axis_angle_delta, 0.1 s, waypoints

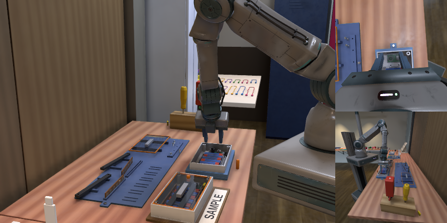R 490 -53 61, 23 -44 -87, -88 -48 1, 43. Base. Camera -253 956 470, 68 -70 -24, -72 -69 0

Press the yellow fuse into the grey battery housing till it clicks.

position: 3.4 -1.3 1.7; rotation: 0.72 0.60 0.35 5.8
base: 0.0 0.0 0.0
